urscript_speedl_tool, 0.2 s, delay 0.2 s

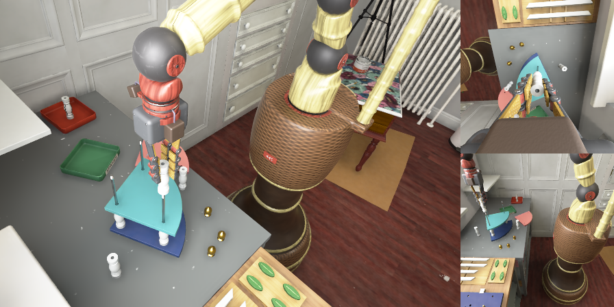R -74 531 462, 0 100 1, -67 1 -74, 22. Base. Camera 1628, 10 70 71, 99 -14 0

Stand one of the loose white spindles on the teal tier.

speedl(in_tool([-0.001, 0.004, 0.027, -0.02, -0.03, 0.00]), a=5)
rq_move(255)
set_base([0.000, 0.000, 0.00])
